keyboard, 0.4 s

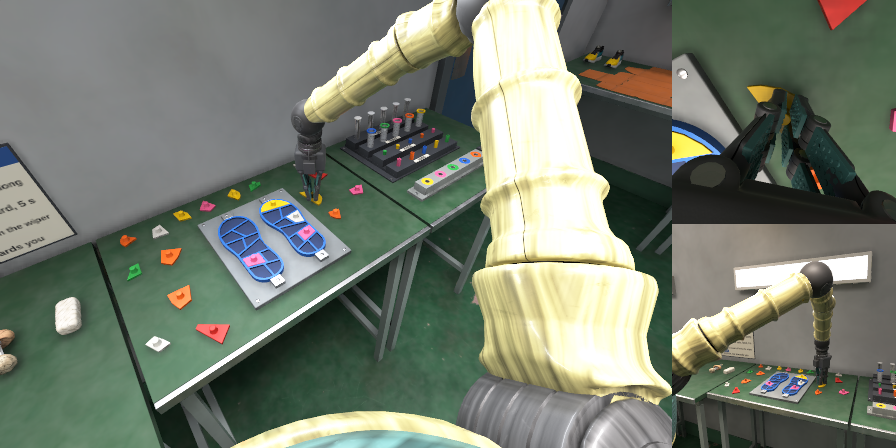R -70 597 776, 0 100 0, 100 0 -2, 8. Base. Camera 1481, 0 69 73, 100 0 0

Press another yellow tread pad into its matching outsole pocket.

> a3 r24 s3 x7
